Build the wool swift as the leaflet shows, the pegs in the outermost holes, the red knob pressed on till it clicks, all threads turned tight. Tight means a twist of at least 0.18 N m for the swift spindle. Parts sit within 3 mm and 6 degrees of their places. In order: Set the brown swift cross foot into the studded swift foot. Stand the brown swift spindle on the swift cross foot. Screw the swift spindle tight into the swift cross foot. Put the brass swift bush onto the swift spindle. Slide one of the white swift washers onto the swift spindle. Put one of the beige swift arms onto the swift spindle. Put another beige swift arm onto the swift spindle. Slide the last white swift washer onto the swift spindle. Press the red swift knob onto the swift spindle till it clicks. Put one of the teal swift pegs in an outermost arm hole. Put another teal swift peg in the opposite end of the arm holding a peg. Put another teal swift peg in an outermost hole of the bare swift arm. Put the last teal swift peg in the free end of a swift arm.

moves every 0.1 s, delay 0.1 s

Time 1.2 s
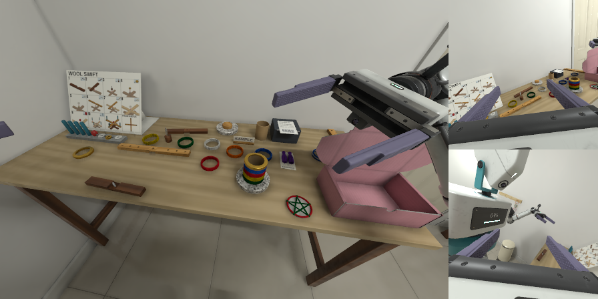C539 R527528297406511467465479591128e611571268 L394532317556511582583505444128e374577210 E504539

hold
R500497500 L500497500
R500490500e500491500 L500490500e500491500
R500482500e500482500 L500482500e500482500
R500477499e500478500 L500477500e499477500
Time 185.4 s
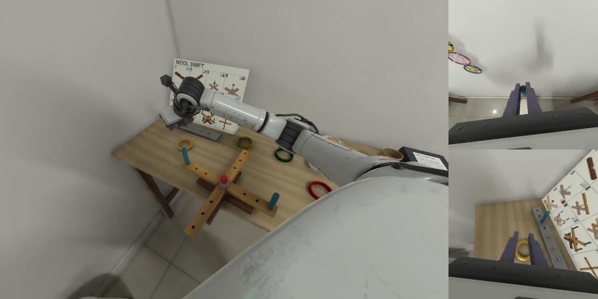C545 R449594384456574550575500566027e547566330 L343578232439576520532500595014e393531144 E468545

R500502549503504503500
R500501545503503503500
R501501539503503502500
R500501528502502502500
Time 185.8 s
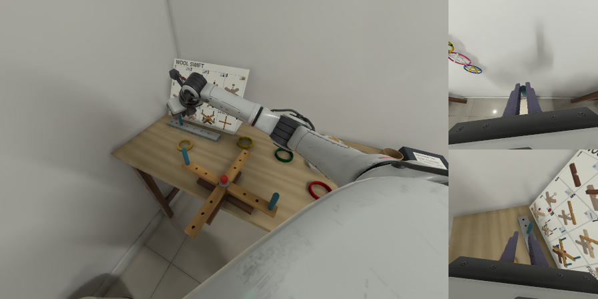C545 R449595403456571555578500562027e543563330 L343578232439576520532500595014e393531144 E468545

R500500518502501501500
R500500509
R500500504
hold
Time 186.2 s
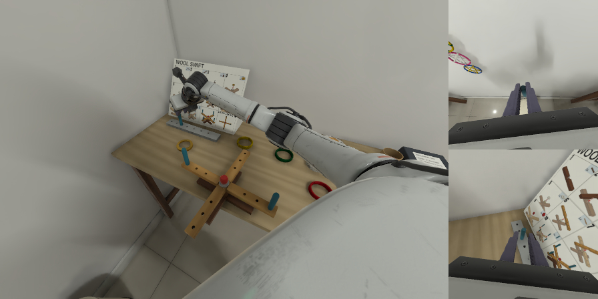C545 R449595409456570556579500562027e541562330 L343578232439576520532500595014e393531144 E468545

hold
hold
R500500500
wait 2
R496505505500501501500
R492511509
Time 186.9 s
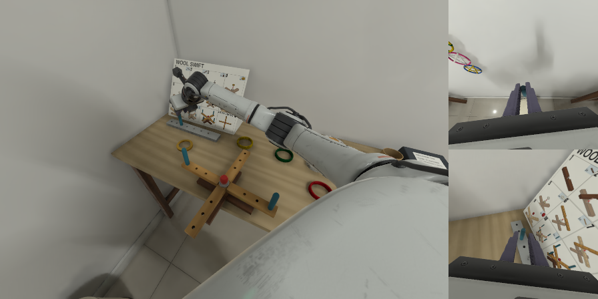C545 R448596410456569557579500561027e540562330 L343578232439576520532500595014e393531144 E468545

R489516513
R488518515
R491515512
R494510507500500500500
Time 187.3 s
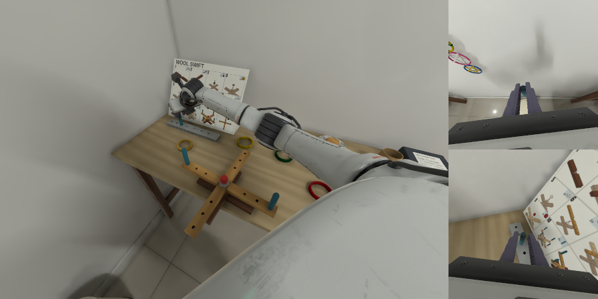C545 R444603415456569557579500561027e531561328 L343578232439576520532500595014e393531144 E468545

R497504504
R498502502
R499501501
hold
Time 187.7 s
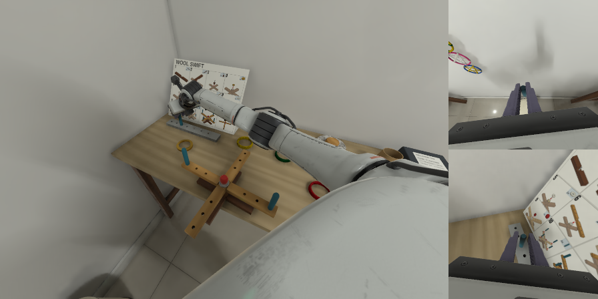C545 R443604416456569557579500561027e528560328 L343578232439576520532500595014e393531144 E468545

hold
R500500500500500500473
hold
R500501500
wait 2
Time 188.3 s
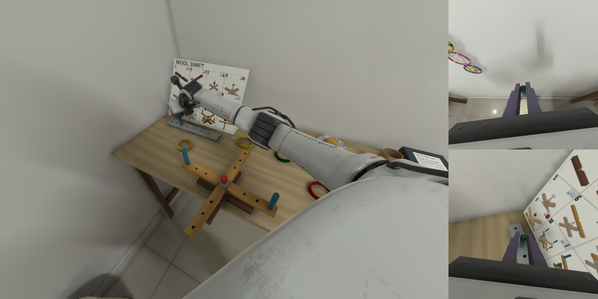C545 R443604417456569557579500561015e528560328 L343578232439576520532500595014e393531144 E468545

hold
hold
hold
R500496500 L505500513500505500500
R500491500 L511501528500511500500
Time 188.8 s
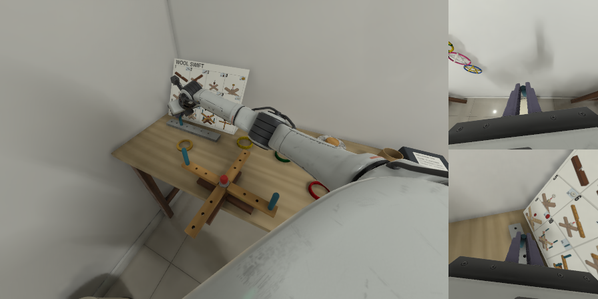C545 R443604416456569557579500561014e528560328 L344578234439576522535500594014e392532145 E468545

R500483500 L517501540500516500500
R502478498 L523501547500519500500
R511477490500498500500 L528501549500521500500
R521480481500495500500 L531500548501521500500
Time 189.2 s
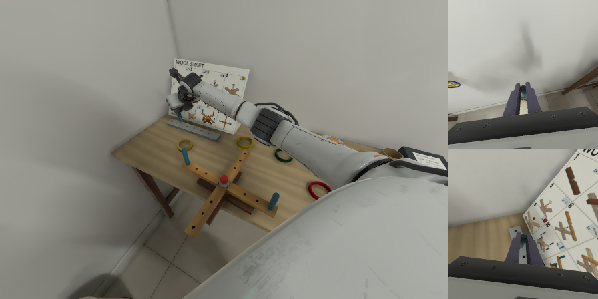C545 R445595415455569557579500562014e533558330 L354579253448577537559501581014e385534154 E468545

R530485472499493500500 L534500546501521500500
R535488467499492500500 L536501544500521500500
R537490465499492500500 L539501541500521500500
R537492465499492500500 L541500538501521500500
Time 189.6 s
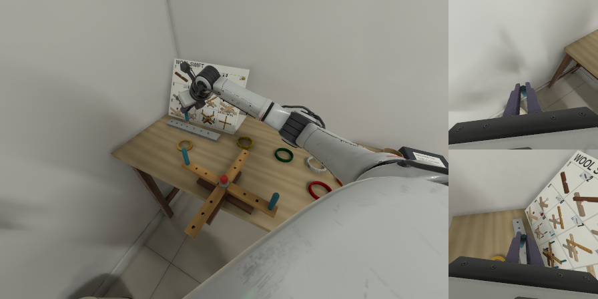C545 R459589401449569552572500570014e556563331 L370579273462577552581501559014e379538165 E468545

R536493465499492500500 L544500535501522499500
R537494465499492499500 L546500533500522499500e491505528
R537495464499492499500 L548500530500521500500e491503527
R537496464499491500500 L550501527500521500500
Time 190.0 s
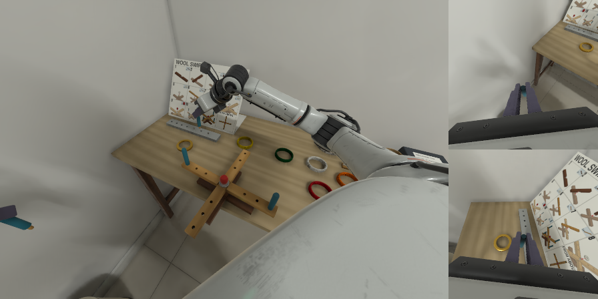C545 R475585386444569546563500577014e578563327 L390579287481577561596500529014e375540177 E468545

R537497464499491500500 L552501523500522500500
R537496465500492500500 L552500520500522500500
R538497464500492500500 L554500517501522499500
R538497464499491500500 L555501513500522499500
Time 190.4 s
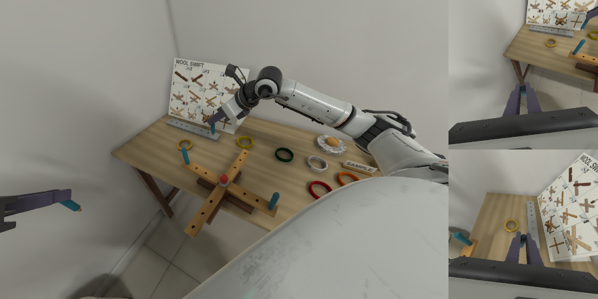C545 R491584370439569539554500584014e600556317 L413579296502576564600500496014e373542190 E468545

R537498464499491499500 L556501509500522500500
R536498465499492500500 L556501506500522500500
R535498467499492500500 L556502502500523499500
R531498470500493500500 L556502498500523499500e503502527
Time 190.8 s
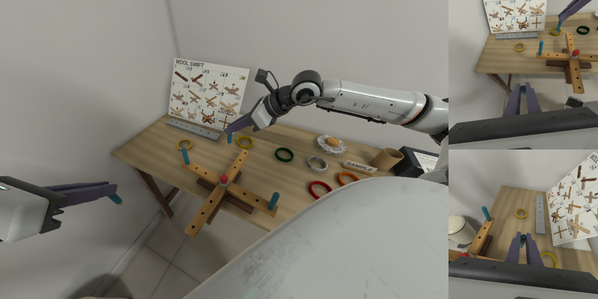C545 R507583355435570531543500590014e618535300 L438580299524577560593500463014e373545204 E468545

R522499479500495500500 L556502494500523499500
R515500488500497500500 L556502490500523500500
R508501494 L555503486500523500500
R503500497500499500500 L553503483500523500500
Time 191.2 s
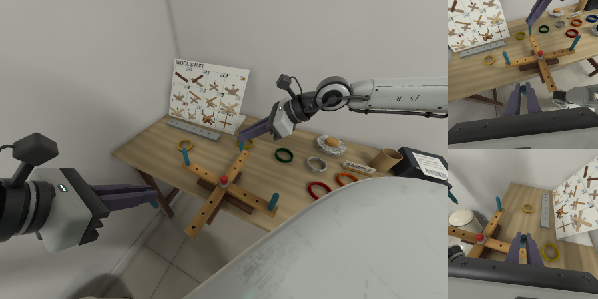C545 R514583348434569528538500592014e622522291 L463582294543577548574501433014e376547217 E468545

R501500498 L548504480500523499500
L542504480500521499500
L531503484500515500500
L520502489500510500500
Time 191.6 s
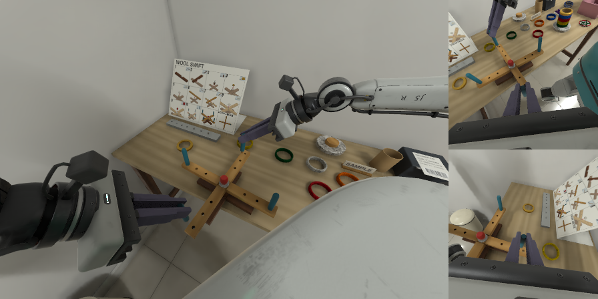C545 R515583347434569527538500593014e622521290 L481583286555577533551500414014e380550228 E468545

L510501494
L504501497499502499500
hold
hold
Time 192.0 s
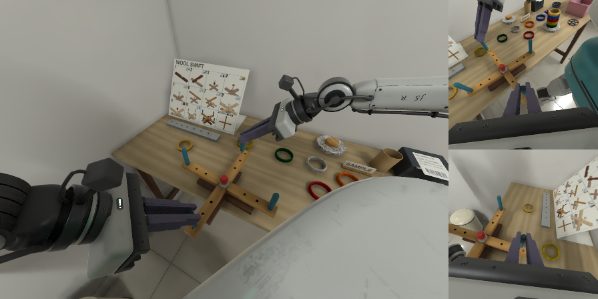C545 R515583348434569527538500593014e622521290 L484584284557576530547499412014e381551229 E468545

hold
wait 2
R503501502
R506502503
R508502504 L497502501500500501500
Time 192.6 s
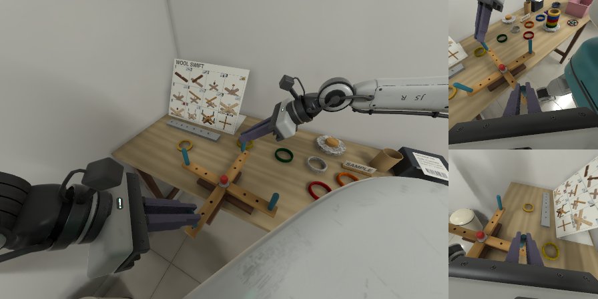C545 R516584348433569527538500593014e622521290 L484584284557576530547499412014e381551229 E468545

R507502504499500501500 L494504501
R504503502 L495505501
R501504500500500500500 L498505501
R500507500 L499507500e499500498
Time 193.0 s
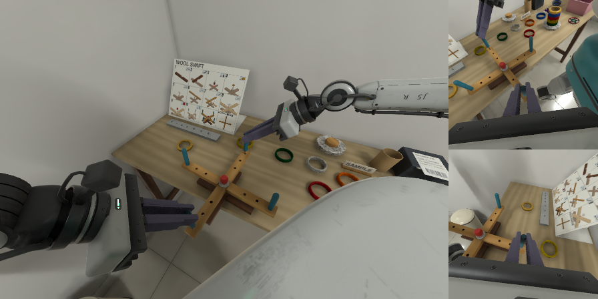C545 R518585349433569527538501593014e623520289 L482586285557577530547500412014e381552228 E468545

R500510500 L500509500
R500510500 L500509500
R500510500 L500510500
R500512500499500498500 L500512500500500501500
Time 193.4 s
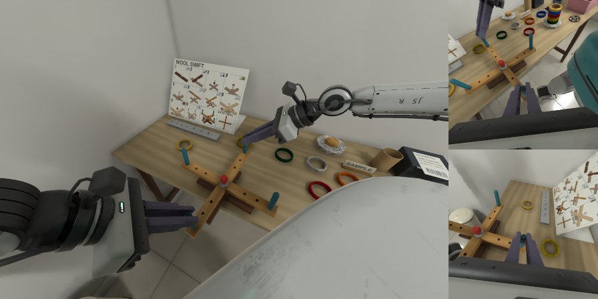C545 R518588349433569527538500593014e622521290 L482589285557577530547500412014e381552227 E468545

R500513500 L500512500499500502500
R501511500499500498500 L500510501
R502513499498500497500 L499512501498500502500
hold
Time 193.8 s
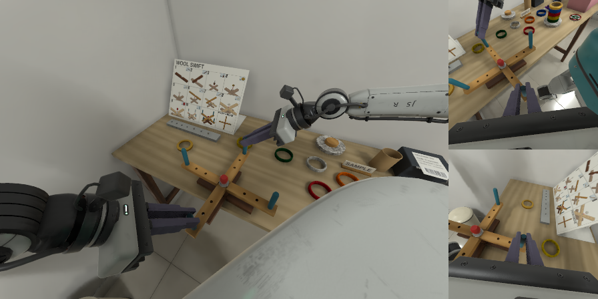C545 R517590350433569528538499593014e622522292 L482590285557577530547500412014e381553228 E468545

R502514499
hold
hold
R502507499498500499500 L499507501499500502500
R502502499499500500500 L499503501499500501500
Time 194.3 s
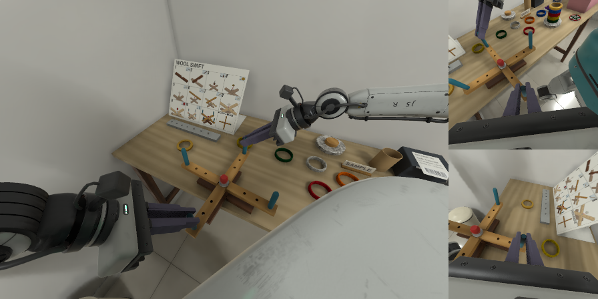C545 R517589350433569528538500593014e622521291 L482590285557577530547500412014e381553227 E468545

R502501499 L498501501
R502501499499501500500 L498501501500501501500
hold
R500501500500500500516 L500501500500500500516
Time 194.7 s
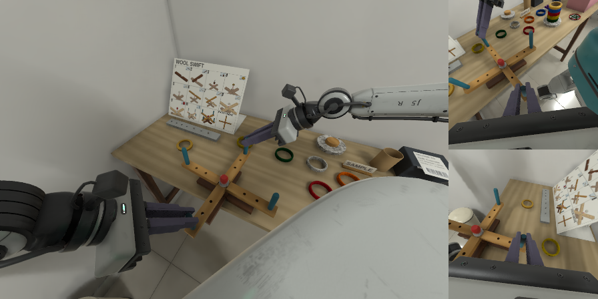C545 R518589349433569528539500592014e622520290 L482590285557577530546500411014e381553226 E468545

R500501500 L500501500
hold
hold
hold
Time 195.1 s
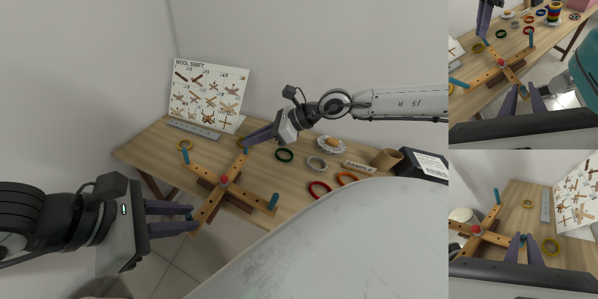C545 R518589349433569527538500592030e622520290 L482590285557577530546500411030e381553226 E468545

hold
hold
R502497499 L498497499
R506494498 L495493498
R509491496 L492489496
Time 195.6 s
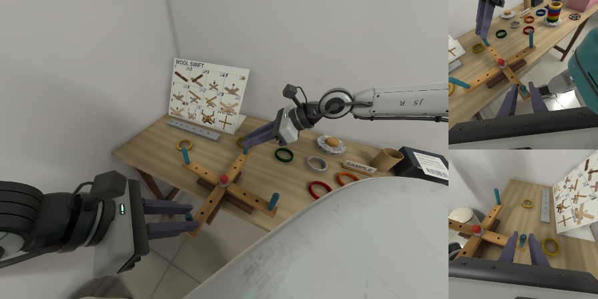C545 R519588348433569527538500592030e623519288 L481589284557577530546500411030e380552225 E468545

R512488495 L490487494
R515484494 L487483493
R518481493 L485479493
R518476493 L485474492
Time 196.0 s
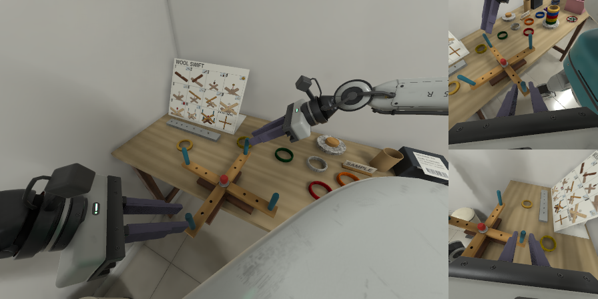C545 R526581346433569528538500592030e625514279 L475581282557577530546500411030e377548220 E468545

R516471493 L487470492
R513469494 L489467494
R510470496 L491468496
R507478497 L494477497
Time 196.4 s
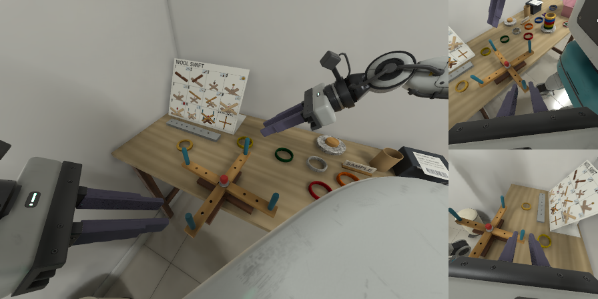C545 R532568343433569528538500592030e626513269 L470567279557577530546500411030e375541216 E468545

R504486499 L497486498
R502493500 L498493500
R501497500 L499497500
L500499500e500495499
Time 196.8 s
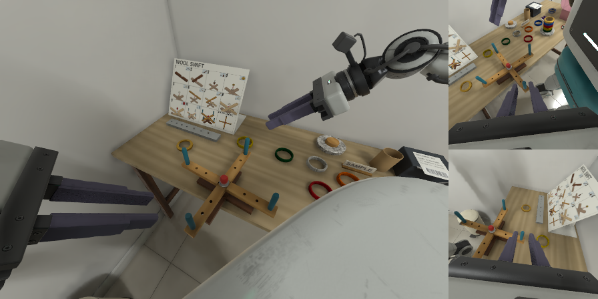C545 R533564343433569527538500592030e627512267 L469563278557577530546500411030e375540216 E468545

R500499500 Le500495499
hold
hold
hold
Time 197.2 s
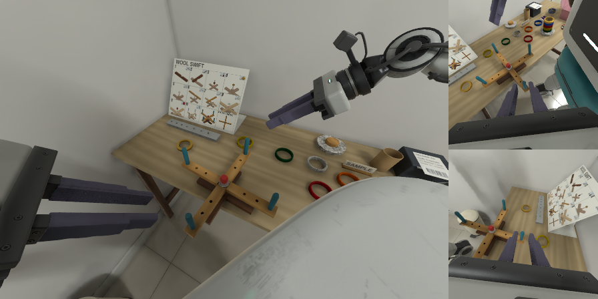C545 R533564343433569527538500592030e627512267 L469563278557577530546500411030e375538216 E468545

hold
hold
hold
hold
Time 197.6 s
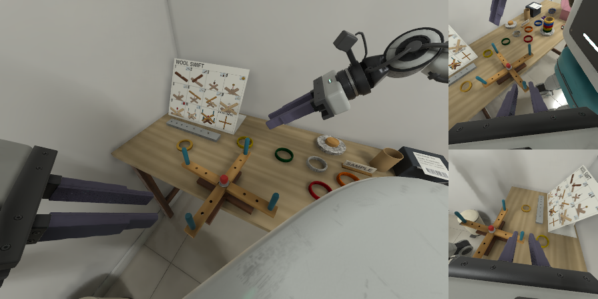C545 R533564343433569528538500592030e627512267 L469563278557577530546500411030e375538216 E468545

hold
hold
hold
hold
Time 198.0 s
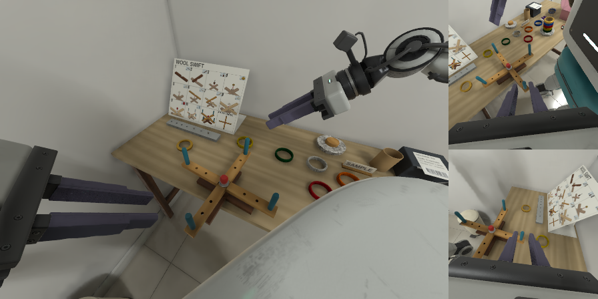C545 R533564343433569528538500592030e627512267 L469563278557577530546500411030e375538216 E468545

done
